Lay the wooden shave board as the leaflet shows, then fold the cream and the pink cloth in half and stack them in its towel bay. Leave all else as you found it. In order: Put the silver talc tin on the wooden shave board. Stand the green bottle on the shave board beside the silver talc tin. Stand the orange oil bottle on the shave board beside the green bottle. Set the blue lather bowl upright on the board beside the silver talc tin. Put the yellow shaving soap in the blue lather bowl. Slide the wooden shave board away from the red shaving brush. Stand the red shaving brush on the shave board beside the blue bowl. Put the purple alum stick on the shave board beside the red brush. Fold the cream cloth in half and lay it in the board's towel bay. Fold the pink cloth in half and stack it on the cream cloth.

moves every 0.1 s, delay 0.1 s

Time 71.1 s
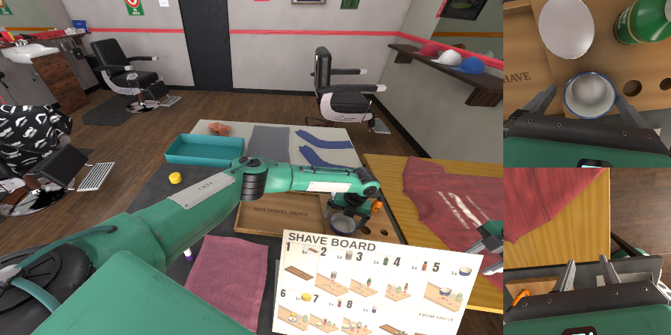C541 R661642310500600500493500400045e654548223 L586657357501600500589499454099e493587344 E527541

L449491520e456494524
L439499526500500502500
L441499524
L441501523
L441502523
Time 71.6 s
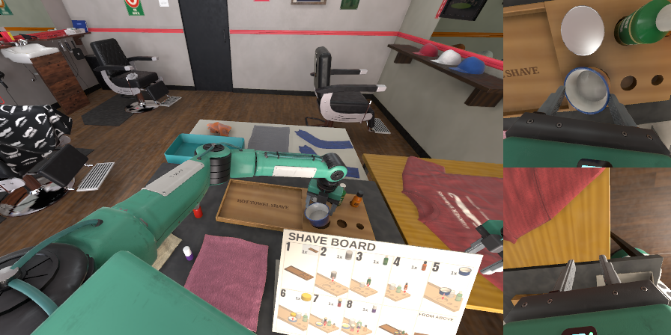C541 R661642310500600500493500400045e654548223 L560652368503600499589497454079e466585356 E527541

L441504522e455497508
L440505523e457494506
L439506524501500504500e457496503
L437508524e458497501
L437510523e461497499
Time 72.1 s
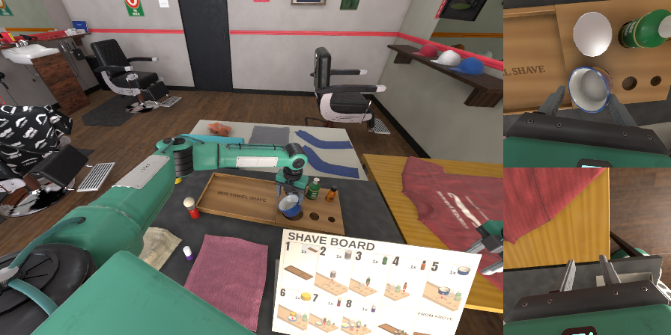C541 R661642310500600501493501400045e654548224 L533649379505600499588495453080e439582360 E527541

L436511524502500506500e462496497
L436512524e464497495
L435514524501500506507e466497494
L433517524
L429524525
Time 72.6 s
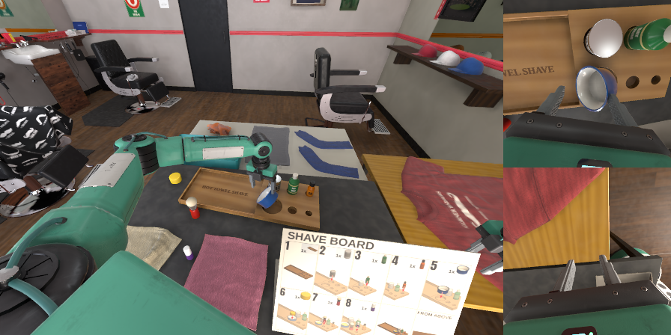C540 R661642311500600501493501400045e653549225 L506644392510599498588490453079e415578358 E527541

L431532522
L437529520
L442526518e481498492
R502501500 L501500500500500502500 B500500500
L499500499500500501500
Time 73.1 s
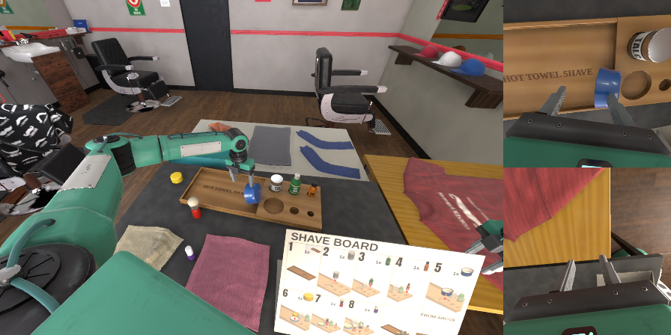C541 R662643310500600500493500400045e654549224 L491646398511599497588489453077e405577352 E527541

hold
hold
hold
hold
L499500500
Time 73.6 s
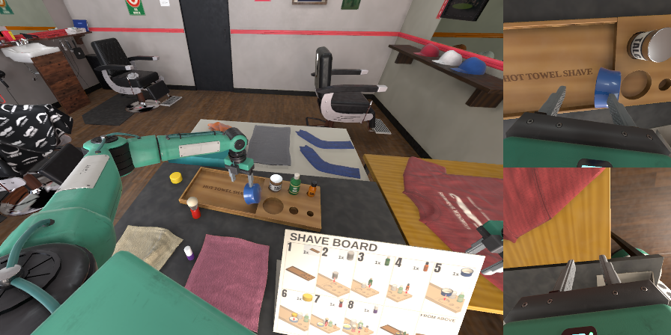C541 R661642310500600500493500400045e654548223 L491646397509600499588492453077e405577352 E527541

L499498500
R499499499 L499494499
L500490499
L499488499501500501500
L498485500501500504500
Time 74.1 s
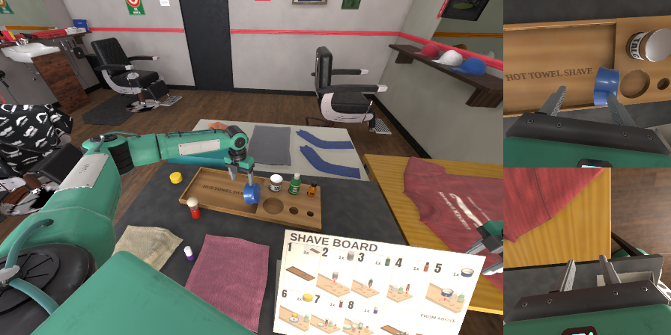C541 R661642309500600500493500400045e654548223 L491643397507600499588493453077e405575352 E527541

L498483500501500506500
L499483500501500506500
L498485500501500505500
L498492499
hold
